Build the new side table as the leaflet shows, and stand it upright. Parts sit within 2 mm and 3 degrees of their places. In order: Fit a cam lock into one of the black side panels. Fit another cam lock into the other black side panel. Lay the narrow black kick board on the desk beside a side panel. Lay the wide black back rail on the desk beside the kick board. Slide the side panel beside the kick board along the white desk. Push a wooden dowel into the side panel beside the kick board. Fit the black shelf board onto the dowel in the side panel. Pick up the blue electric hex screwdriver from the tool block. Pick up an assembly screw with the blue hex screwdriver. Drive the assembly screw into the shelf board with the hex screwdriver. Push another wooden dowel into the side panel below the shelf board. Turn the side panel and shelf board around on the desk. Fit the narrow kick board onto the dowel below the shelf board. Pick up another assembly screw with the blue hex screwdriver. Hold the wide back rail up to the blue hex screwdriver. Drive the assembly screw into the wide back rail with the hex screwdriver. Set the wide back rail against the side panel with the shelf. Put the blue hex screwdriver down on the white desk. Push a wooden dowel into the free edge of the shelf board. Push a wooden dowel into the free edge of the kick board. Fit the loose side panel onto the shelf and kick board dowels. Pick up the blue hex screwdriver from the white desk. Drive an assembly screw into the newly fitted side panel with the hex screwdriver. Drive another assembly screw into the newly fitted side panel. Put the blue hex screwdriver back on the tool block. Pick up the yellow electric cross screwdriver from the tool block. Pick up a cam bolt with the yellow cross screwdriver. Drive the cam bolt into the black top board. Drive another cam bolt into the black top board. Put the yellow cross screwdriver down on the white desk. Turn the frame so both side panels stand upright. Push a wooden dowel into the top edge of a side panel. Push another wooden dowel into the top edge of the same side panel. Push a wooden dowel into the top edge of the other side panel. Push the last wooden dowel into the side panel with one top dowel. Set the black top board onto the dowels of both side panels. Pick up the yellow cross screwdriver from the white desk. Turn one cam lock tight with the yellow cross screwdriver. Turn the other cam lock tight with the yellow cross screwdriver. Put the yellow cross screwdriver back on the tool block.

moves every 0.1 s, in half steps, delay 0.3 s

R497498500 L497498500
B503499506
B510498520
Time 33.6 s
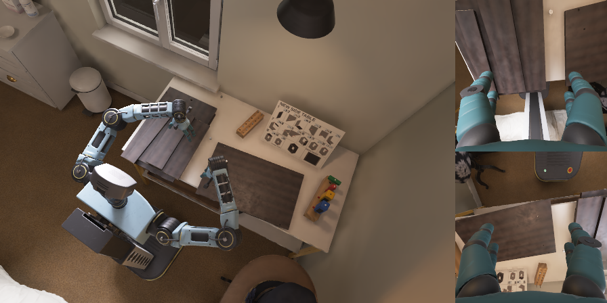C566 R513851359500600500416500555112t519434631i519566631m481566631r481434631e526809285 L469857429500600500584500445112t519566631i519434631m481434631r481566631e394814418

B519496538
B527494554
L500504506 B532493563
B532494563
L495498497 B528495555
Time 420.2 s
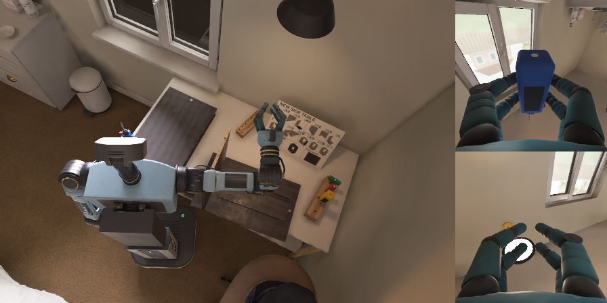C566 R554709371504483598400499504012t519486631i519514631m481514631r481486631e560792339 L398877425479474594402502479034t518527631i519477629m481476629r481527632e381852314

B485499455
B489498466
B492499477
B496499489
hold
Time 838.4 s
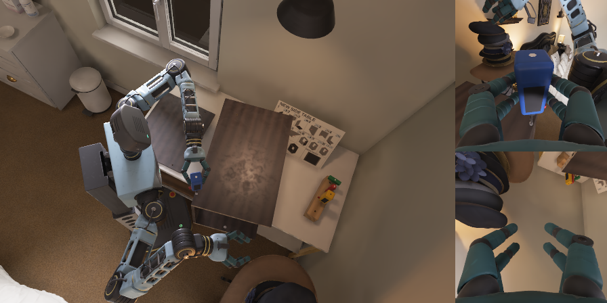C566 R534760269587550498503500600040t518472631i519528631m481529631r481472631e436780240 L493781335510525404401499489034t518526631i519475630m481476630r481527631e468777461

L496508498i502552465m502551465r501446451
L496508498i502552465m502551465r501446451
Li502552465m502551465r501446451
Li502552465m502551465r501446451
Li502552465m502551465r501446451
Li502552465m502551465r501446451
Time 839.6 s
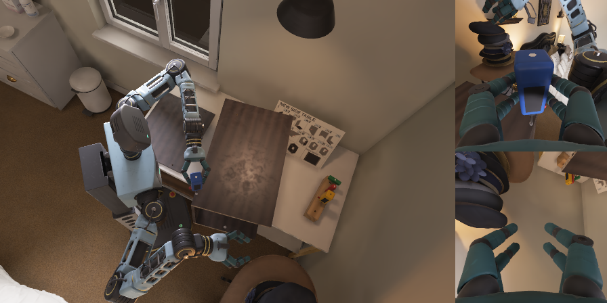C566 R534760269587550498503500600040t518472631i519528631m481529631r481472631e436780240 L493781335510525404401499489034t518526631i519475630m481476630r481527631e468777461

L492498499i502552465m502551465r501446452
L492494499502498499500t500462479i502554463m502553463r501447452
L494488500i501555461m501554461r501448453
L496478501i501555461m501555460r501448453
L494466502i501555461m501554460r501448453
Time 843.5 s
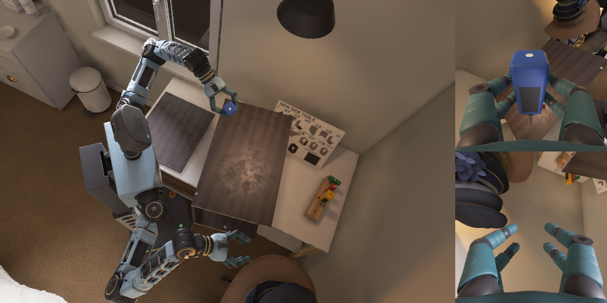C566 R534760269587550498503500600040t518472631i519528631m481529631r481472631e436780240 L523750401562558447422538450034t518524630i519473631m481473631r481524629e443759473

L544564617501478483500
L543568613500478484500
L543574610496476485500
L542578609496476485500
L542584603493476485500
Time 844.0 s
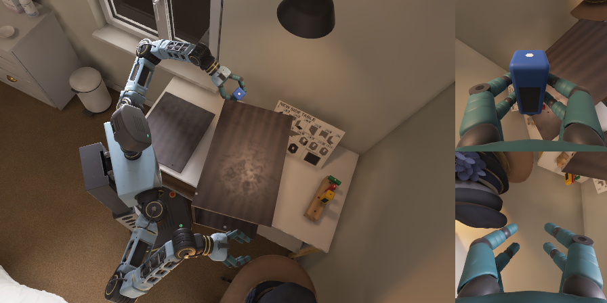C566 R534760270587550498503500600040t518472631i519528631m481529631r481472631e436780240 L534761426575552459435548441034t518524630i519473631m481473631r481524629e435768480

L539588600491476486500
L540592594488474486500e472538510
L540596592487472487500e478534508
L539600587484472487500e484532506
L538604583483472489500e495532504
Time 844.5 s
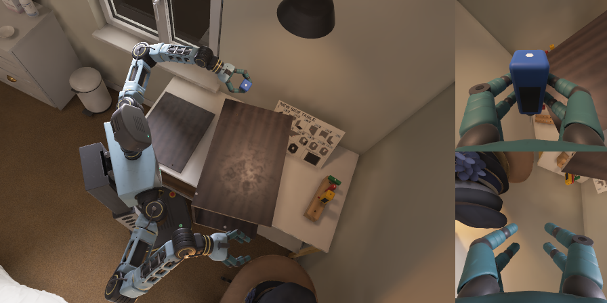C566 R534760270587550498503500600040t518472631i519528631m481529631r481472631e436780240 L543777448585542470450550429034t518524630i519473631m481473631r481524629e428779484

L539610577480472488500e504530502
L539612572480470488500i501555458m501555457r501449457
L538616564478468490500
L539620556477468491500
L538622549475470492500
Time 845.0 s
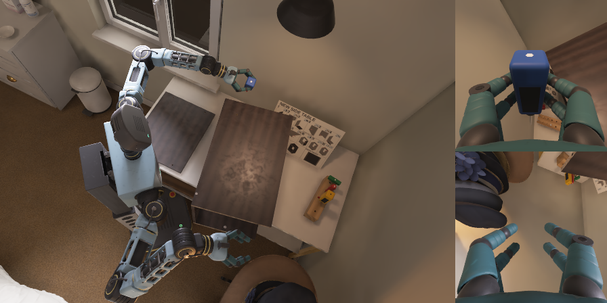C566 R534760270587550498503500600040t518472631i519528631m481529631r481472631e436780240 L552798466593532483469544416034t518524630i519473631m481473631r481524629e425786486

L539624540472470492500
L537628534472468492500
L536630530471466493500
L533634524469464494500
L533634517469464494500
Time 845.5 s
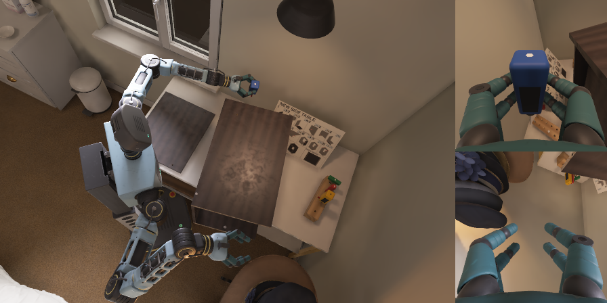C566 R534760270587550498503500600040t518472631i519528631m481529631r481472631e435780240 L561822477597525498491530405034t518524630i519473631m481473631r481524629e431798484

L529632507471466496500e542626413
L526622499472468498500e541606408
L518604493479474500500e536582418
L512586493484482500500
L505572493492490499500
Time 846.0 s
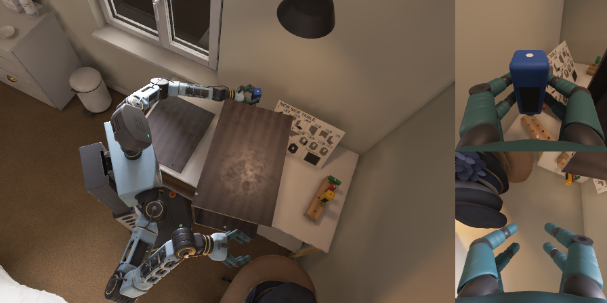C566 R534760270587550497503500600040t518472631i519528631m481529631r481472631e435780240 L569849482596523516514510401034t518524630i519473631m481473631r481524629e439825472

L500562494
L498556494t501464482i501555458m501555457r500449458
L496550495
L497534497
hold
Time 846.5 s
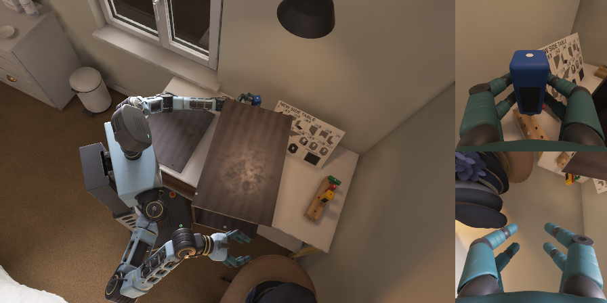C566 R534760270587550498503500600040t518472631i519528631m481529631r481472631e436780240 L572866481594524523523501403034t518524630i519473631m481473631r481524629e445837459

hold
hold
hold
hold
hold
L497496497
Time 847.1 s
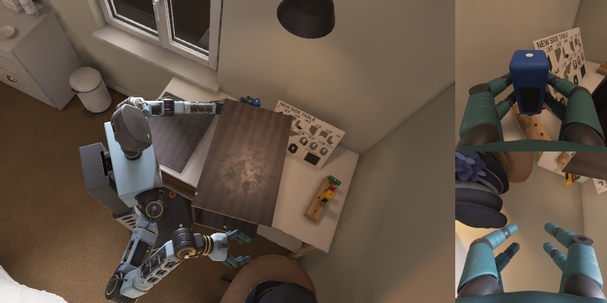C566 R534760269587550498503500600040t518472631i519528631m481529631r481472631e436780240 L572872481594524523524501403034t519523630i519473631m481474631r481524629e446840454

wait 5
Li501555457m501555456r501448459
hold
hold
hold
L490500503
L484504508500500503500
L481506511
L482506510
L488508507
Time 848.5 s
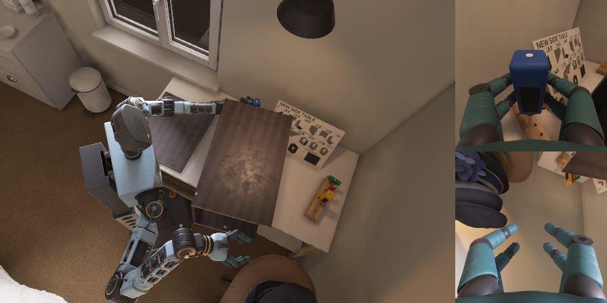C566 R534760269587550498503500600040t518472631i519528631m481529631r481472631e436780240 L571872481594524523524501403034t519524630i519473631m481474631r481524629e446841454

L491508505
hold
hold
hold
hold
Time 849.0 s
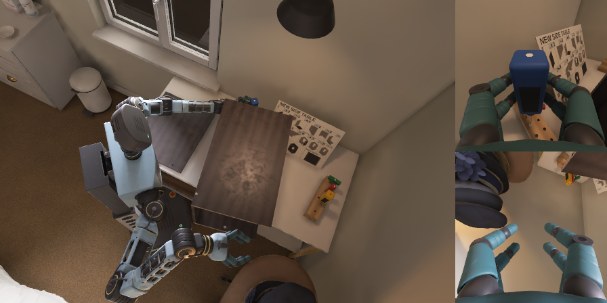C566 R534760270587550498503500600040t518472631i519528631m481529631r481472631e436780240 L569874483594526523524501403034t519524630i519473631m481474631r481524629e444841455

L497498500t500465482i501555456m501555455r501448460
L497500500
L497502500
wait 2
L497500500
L497500500
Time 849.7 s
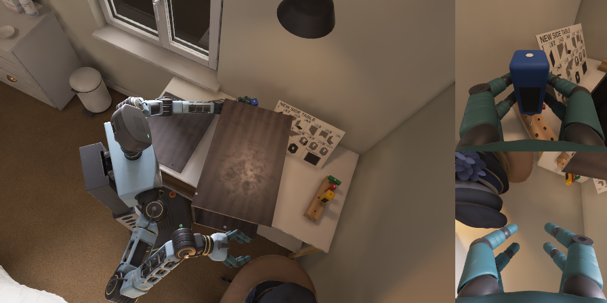C566 R534760270587550498503500600040t518472631i519528631m481529631r481472631e436780240 L569875483594525523524501403034t519524630i519473631m481474631r481524629e444841455

L497502500
hold
hold
L499500498
hold
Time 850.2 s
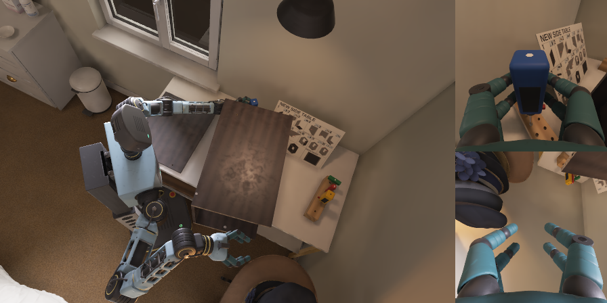C566 R534760270587550498503500600040t518472631i519528631m481529631r481472631e436780240 L569875483594526523524501403034t519524630i519473631m481474631r481524629e444841454

L497500500
L497500500
hold
hold
L497492500
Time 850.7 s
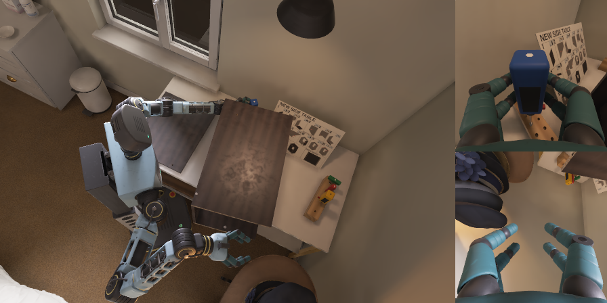C566 R534760269587550498503500600040t518472631i519528631m481529631r481472631e436780240 L569876483594525523524501403034t519524630i519473631m481474631r481524629e445841454

L498482501t500465483i501555456m501555455r501448461
L498474501
L497468500
L494464500
L497458500
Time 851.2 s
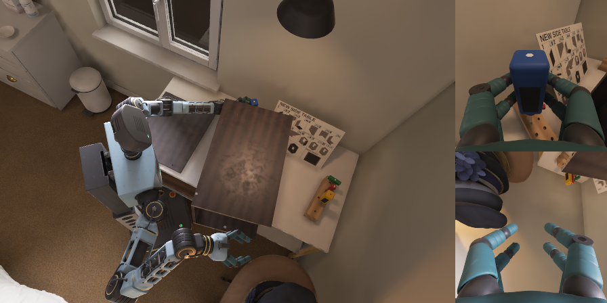C566 R535760270587550498503500600040t518472631i519528631m481529631r481472631e436780240 L569875483594526523524501403034t518524630i519473631m481474631r481524629e444841454

L498450501
L498446501
L498444501
L497448500
L497462500
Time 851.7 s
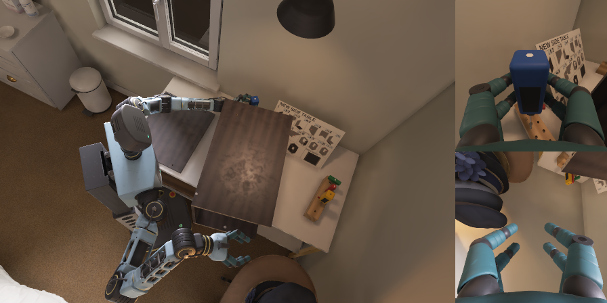C566 R534760269587550498503500600040t518472631i519528631m481529631r481472631e436780240 L569867483594526523524501403034t518524630i519473631m481474631r481524629e443839458

Li501555456m501555455r501448461
L497490500500500500500i501555456m501555455r501448462
L497496500i501555456m501555455r501448462
Li501555456m501555455r501448462
Li501555456m501554455r501448461
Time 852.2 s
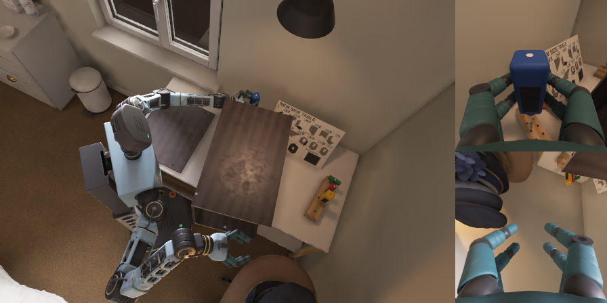C566 R534760270587550498503500600040t518472631i519528631m481529631r481472631e436780240 L569859483594526523524501403034t518524630i519473631m481474631r481524629e441835463

Li501555455m501554454r501448461
Li501555456m501554455r501448462
Li501555456m501554455r501448462
Li501555456m501554455r501448462
Li501555456m501554455r501448462
L491488502i501555456m501554455r501448462
L478468505i501555456m501554455r501448462
L461442512i501555456m501554455r501448462e462472542
L445416515i501555456m501554455r501448462e445458556
L436398517i501555456m501554455r501448462e436444564
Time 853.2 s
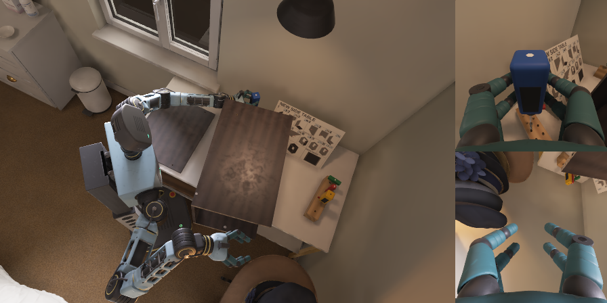C566 R535760270587550498503500600040t518472631i519528631m481529631r481472631e436780240 L568859483594526523524501403034t518524630i519473631m481474631r481525630e441835463

L432384515i501555456m501554455r501448462e436434564
L432376512i501555456m501554455r501448462e439426559
L438368507i501555456m501554455r501448462e444420552
L443364501i501555456m501554455r501448462e451420544
L449360496i501555456m501554455r501448462e460422536
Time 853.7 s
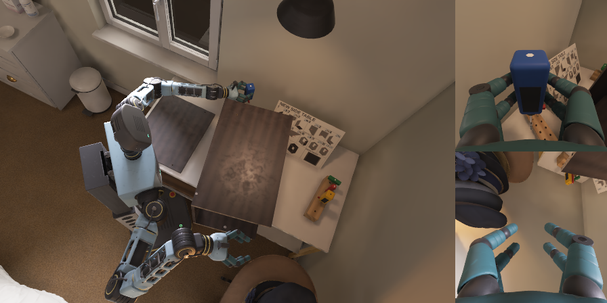C566 R534760270587550498503500600040t518472631i519528631m481529631r481472631e435780240 L557841486594526524524501403034t518524630i519473631m481474631r481525630e430827474

L453360490i501555455m501554454r501448462e468426530
L456358485i501554455m501554454r501448462
L462358477i501554455m501554454r501448462
L466358469i501554456m501554455r501448462
L471360459i501554456m501554455r501447462
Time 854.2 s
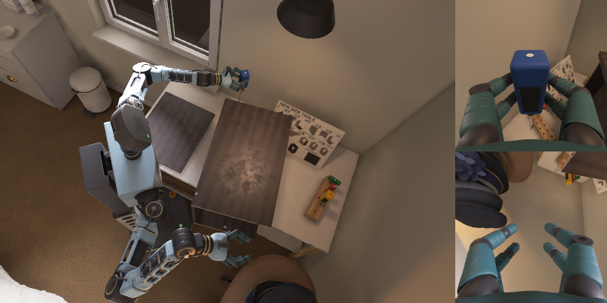C566 R534760270587550497503500600040t518472631i519528631m481529631r481472631e436780240 L546814486594526524524501403034t518524630i519473631m481474631r481525630e420812483

L476362450i501554456m501554455r501447462
L480366439i501554456m501554455r501447462e551478499
L482370429i501554456m501554455r501447461
L485378416i501554456m501554455r501447461
L487390404i501554456m501554455r501447462
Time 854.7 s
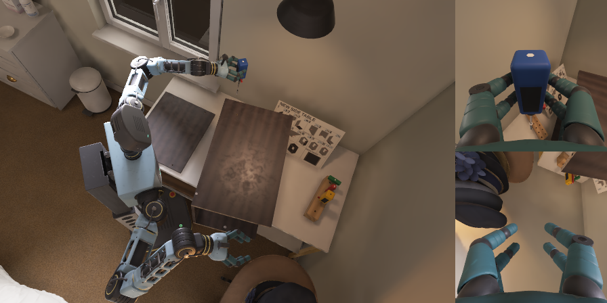C566 R534760270587550497503500600040t518472631i519528631m481529631r481472631e436780240 L541786479594526524524501403034t518524630i519474630m481474631r481525630e421803485

L487402391i501554456m501554455r501447462
L488418380i501554456m501554455r501447462
L488436377i501554456m501554455r501447462e592466467
L489456381i501554456m501554455r501447462e583468465
L489480400i501554456m501554455r501447462e562478469
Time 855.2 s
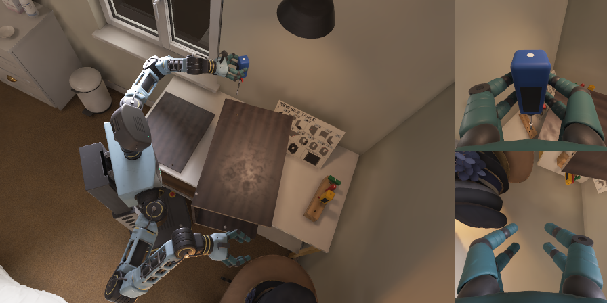C566 R534760270587550497503500600040t518472631i519528631m481529631r481472631e436780240 L538764461594526524524501403034t518524630i519474630m481474631r481525630e437799483

L491506430i501554456m501554455r501447462e536494480
L492530460i501554456m501554455r501447461
L493546482i501554456m501554455r501447462
L496544495i501554456m501554455r501447462
L496528501i501554456m501554455r501447462
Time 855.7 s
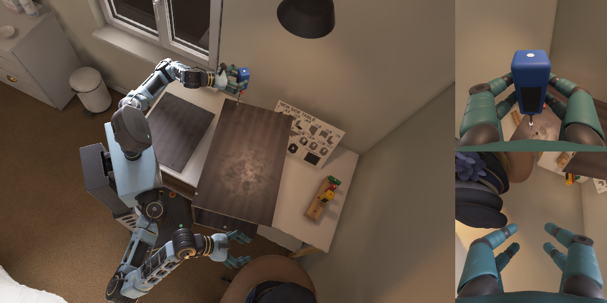C566 R535760269587550498503500600040t518472631i519528631m481529631r481472631e436780240 L537758440594526524524502403034t518524630i519474630m481474631r481525630e453793476

Li501554456m501554455r501447462
Li501554456m501554455r501447462
Li501554456m501554455r501447462
Li501554456m501554455r501447462
Li501554456m501553455r501447462
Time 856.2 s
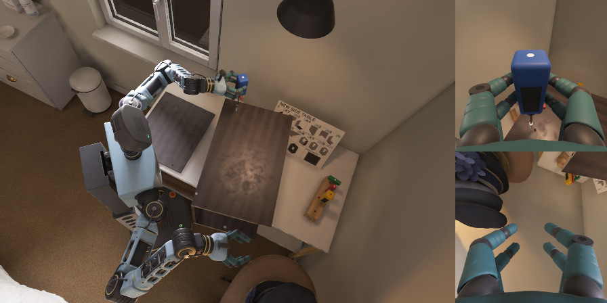C566 R534760270587550498503500600040t518472631i519528631m481529631r481472631e436780240 L537765439594526523524501403034t518524630i519474630m481474631r481525630e451797476

Li501554456m501553455r501447462
Li501554456m501553455r501447462
L496498501i501554456m501553455r501447462
Li501554456m501553455r501447462
Li501554456m501553455r501447462
Li501554456m501553455r501447462
Li501554456m501553455r501447462
Li501554456m501553455r501447462
Li501554456m501553455r501447462
Li501554456m501553455r501447462
Li501554456m501553455r501447462
Li501554456m501553455r501447462
Li501554456m501553455r501447462
Li502554456m501553455r501447462
L497500497i502554456m501553455r501447462
L499502493i502554456m501553455r501447462
L501502489i502554456m501553455r501447462
L500504487i502554456m501553455r501447462
L500504487i502554456m502553455r501447462
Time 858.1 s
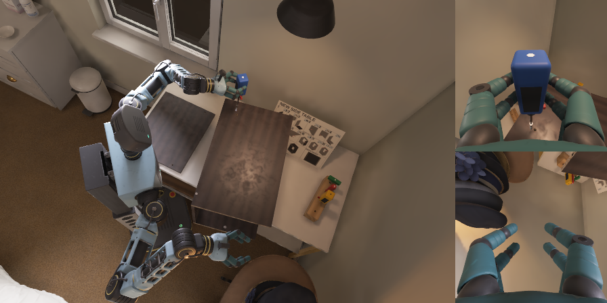C566 R534760269587550498503500600040t518472631i519528631m481529631r481472631e436780240 L536765439594526523524501403034t518524630i519474630m481475631r481525630e451797477

L499506490i502554456m502553455r501447462
L499506493i502554456m502553455r501447462
L497506497i502554456m502553455r501447462
L496506498i502554456m502553455r501447462
Li502554456m502553455r501447462
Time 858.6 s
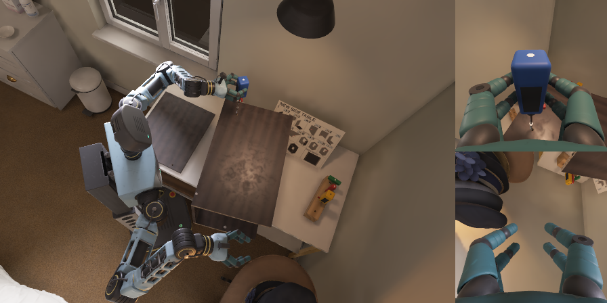C566 R534760269587550498503500600040t518472631i519528631m481529631r481472631e436780240 L537766436594526524524501403034t518525630i519474630m481475631r481525630e453797475

L497504500i502554456m502553455r501447462
L497504500i502554456m502553455r501447462
L497506500i502554456m502553455r501447462
L496506501i502554456m502553455r501447462
L496506501i502554456m502553455r501447462
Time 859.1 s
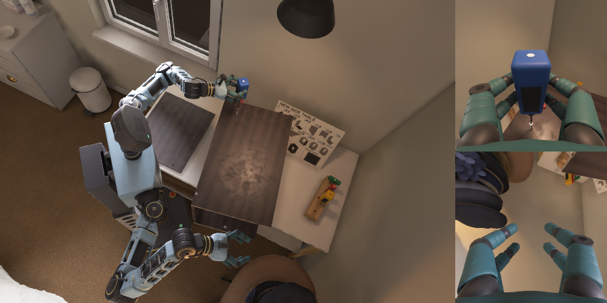C566 R534760269587550498503500600040t518472631i519528631m481529631r481472631e436780240 L537768436594526523524501403034t518525630i519474630m481475631r481525630e453798475

L496508501i502554456m502553455r501447462
L496508501i502554456m502553455r501447462
L496510501i502554455m502553454r501447462
L496510501i502554455m502553454r501447462
L496510501i502554456m502553455r501447462
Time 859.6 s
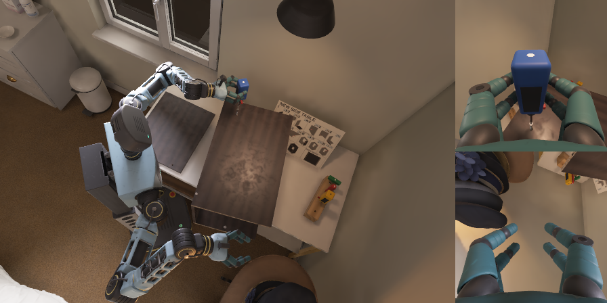C566 R534760269587550498503500600040t518472631i519528631m481529631r481472631e436780240 L538770436594526523524501403034t518525630i519474630m481475631r481525630e452799476

L497508500i502553456m502553455r502447462
L497506500i502553456m502553455r502447462
L497504500i502553456m502553455r502447462
Li502553456m502553455r502447462
Li502553456m502553455r502447462
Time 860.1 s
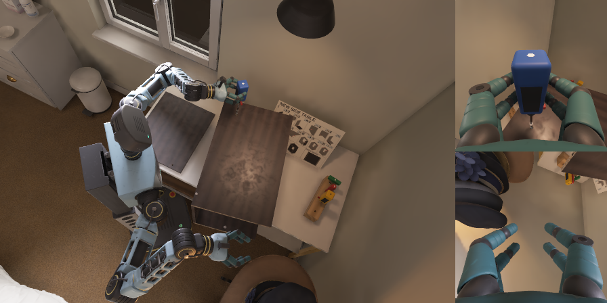C566 R534760269587550498503500600040t518472631i519528631m481529631r481472631e436780240 L537772436594526523524501403034t518525630i519474630m481475631r481525630e451801476

Li502553456m502553455r502447462
Li502553456m502553455r502447462
Li502553456m502553455r502447462
L496502501i502553456m502553455r502447462
L496504501i502553456m502553455r502447462
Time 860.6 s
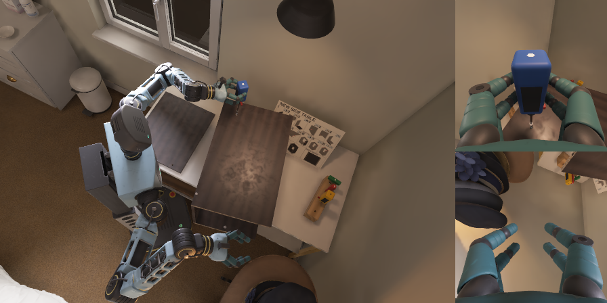C566 R534760269587550498503500600040t518472631i519528631m481529631r481472631e436780240 L538773436594526523524501403034t518525630i519474630m481475631r481525630e451801476

L496506501i502553456m502553455r502447462
Li502553456m502553455r502447462
L498506501i502553456m502553455r502447462
Li502553456m502553455r502447462
Lt499463482i502553456m502553455r502446461
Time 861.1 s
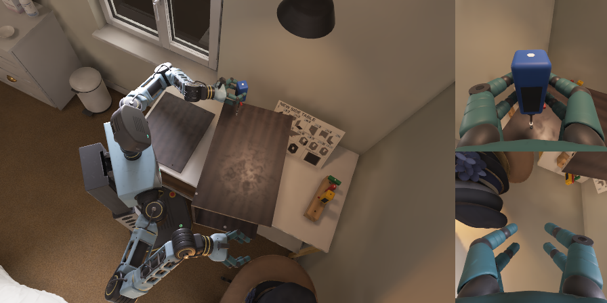C566 R534760269587550498503500600040t518472631i519528631m481529631r481472631e436780240 L537773436594525523524501403034t519525630i519474630m481475631r481525630e451801476

L500508503i502553457m502552456r502446461
Li502552457m502552456r502446461
Li502552457m502552456r502445461
Li502552457m502552456r502445460
Lt500462481i502552457m502552456r502445460
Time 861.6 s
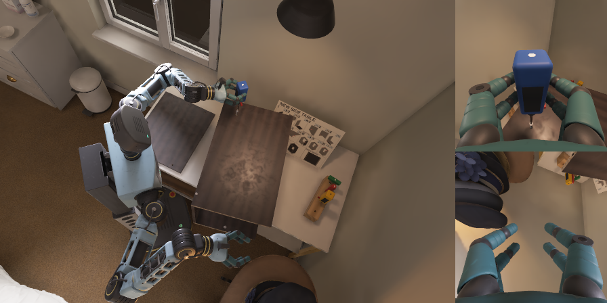C566 R534760269587550498503500600040t518472631i519528631m481529631r481472631e436780240 L537773436594525524524501403034t518525631i519475630m481476630r481526630e451801476

Li502552458m502552457r502445460
L498506501i502552458m502552457r502445460
Li502552458m502552457r502445460
Li502552458m502552457r502445460
L498506504i502552458m502552457r502445460
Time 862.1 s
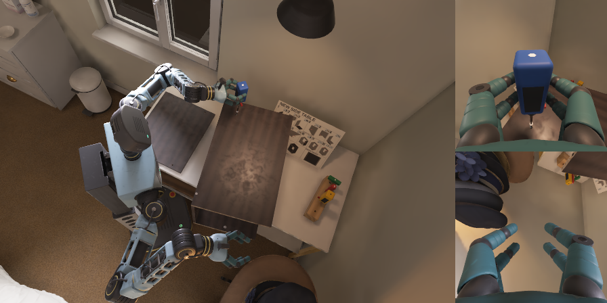C566 R534760269587550498503500600040t518472631i519528631m481529631r481472631e436780240 L537774436594525524525501403034t518526631i519475630m481476630r481527631e451802476

Li502552458m502552457r502445460
Li502552458m502552457r502445460
L498506501i502552458m502552457r501445460
Li502552458m502552457r501445460
L498506501i502552458m502552457r501445460
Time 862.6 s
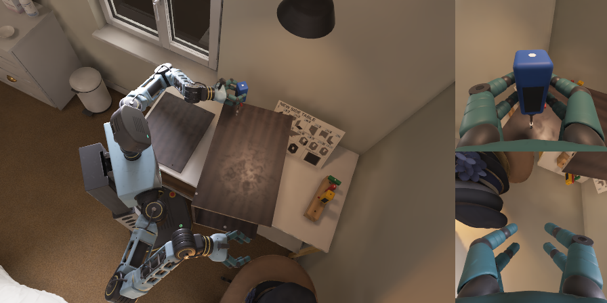C566 R534760269587550498503500600040t518472631i519528631m481529631r481472631e436780240 L537774436594525524525501403034t518526631i519475630m481476630r481527631e451802476

Li502552458m502552457r501445460
L498506504i502552458m502552457r501445460
L498506504i502552458m502552457r501445460
Li502552458m502552457r501445460
L500506503i502552458m502552457r501445460
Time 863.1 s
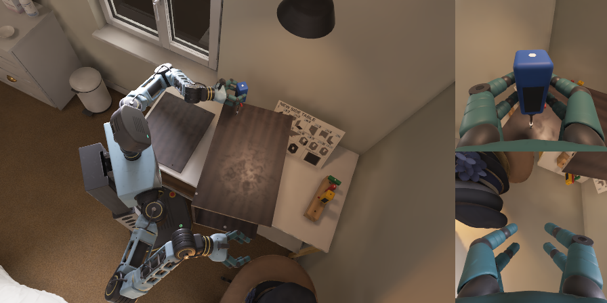C566 R534760269587550498503500600040t518472631i519528631m481529631r481472631e436780240 L537774436594525524525501403034t518526631i519475630m481476630r481527631e451802476

L500508503i502552458m502552457r501445460
Li502552458m502551457r501445459
Li502552458m502551457r501445459
Li502552458m502551457r501445459
Li502552458m502551457r501445459
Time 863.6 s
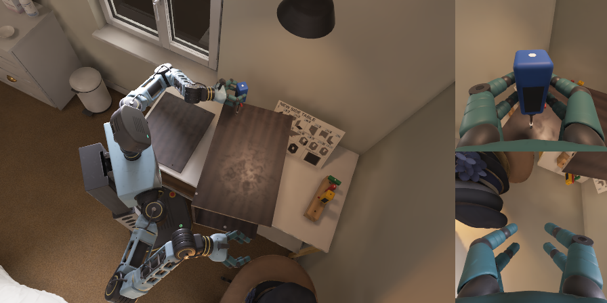C566 R534760269587550498503500600040t518472631i519528631m481529631r481472631e436780240 L537774436594525524525501403034t518526631i519475630m481476630r481527631e450802476

Li502552458m502551457r501445459
Li502552458m502551457r501445459
L498508504i502552458m502551457r501445459
Li502552458m502551457r501445459
Li502552458m502551457r501445459
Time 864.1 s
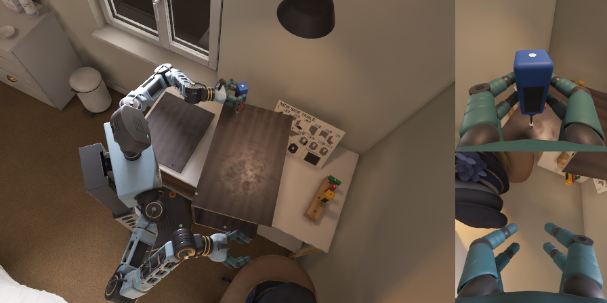C566 R534760269587550498503500600040t518472631i519528631m481529631r481472631e436780240 L537775436594525524525501403034t518526631i519475630m481476630r481527631e450802476

Li502552458m502551457r501445459
L500506503i502552458m502551457r501445459
Lt500461480i502552458m502551457r501445459
L500508503i502552458m502551457r501445459
Li502552459m502551458r501445459
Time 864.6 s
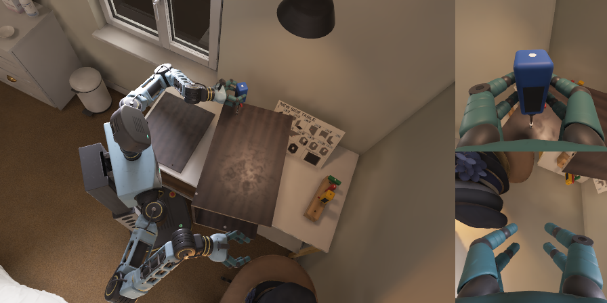C566 R534760269587550498503500600040t518472631i519528631m481529631r481472631e436780240 L537775436594525524525501403034t518526631i519475630m481476630r481527631e450803476

Li502552459m502551458r501445460
Li502552458m502551458r501445459
Li502552459m502551458r501445459
L500508503i502552459m502551458r501445459
Li502552458m502551458r501445458
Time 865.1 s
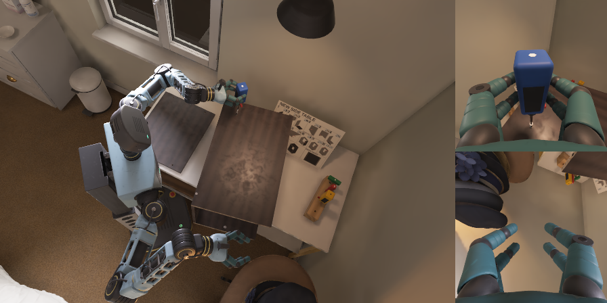C566 R534760269587550498503500600040t518472631i519528631m481529631r481472631e436780240 L537775436594525525525501403034t518526631i519475630m481476630r481527631e450803476

Li502552458m502551458r501445458
Li502552458m502551458r501445458
Li502552458m502551458r501445458
Li502552459m502551458r501445458
L497508503i502552459m502551458r501445459
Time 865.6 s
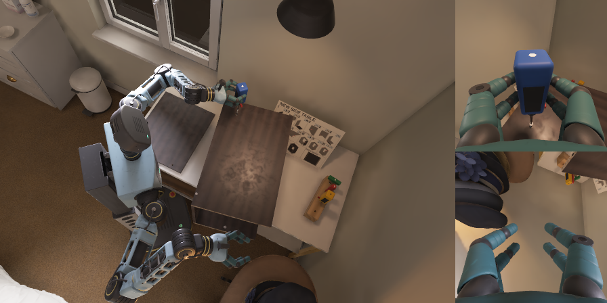C566 R534760269587550498503500600040t518472631i519528631m481529631r481472631e436780240 L537775436594525525525501403034t518526631i519475629m481476630r481527631e450803476

Li502552459m502551458r501445459
Li502552459m502551458r501445458
L500506503i502552459m502551458r501445458
Li502552459m502551458r501445458
L500508503i502552459m502551459r501445459
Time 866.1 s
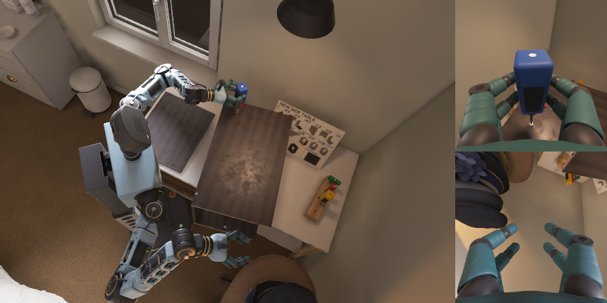C566 R534760269587550498503500600040t518472631i519528631m481529631r481472631e436780240 L537776436594525525525501403034t518526631i519475629m481476630r481527631e450803476

Li502552459m502551459r501445459
Li502552459m502551459r501445458
Li502552459m502551459r501445458
Li502552459m502551459r501445458
Li502552459m502551459r501445459
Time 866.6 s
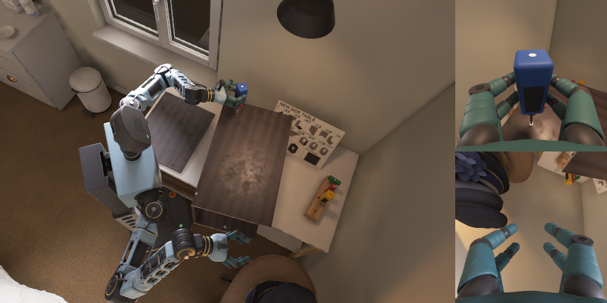C566 R534760269587550498503500600040t518472631i519528631m481529631r481472631e436780240 L537776436594525525526501403034t518526631i519475629m481476630r481527631e450803476

Li502552459m502551459r501445458
Li502552459m502551459r501445458
Li502552459m502551459r501445458
Li502552459m502551459r501445458
Li502552459m502551459r501445458
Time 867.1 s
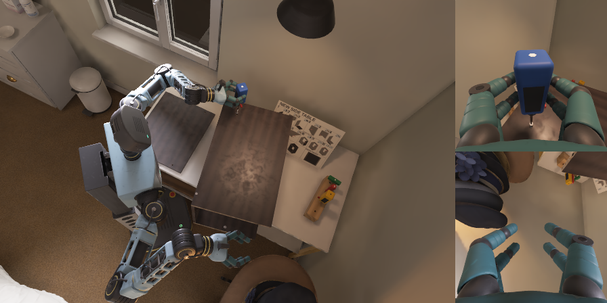C566 R534760269587550498503500600040t518472631i519528631m481529631r481472631e436780240 L537776436594525525526501403034t518526631i519475629m481476630r481527631e450803476

Li502552459m502551459r501445458
L498506501i502552459m502551459r501445458
Li502552459m502551459r501445458
L498506501i502552459m502551459r501445458
Li502552459m502551459r501445457
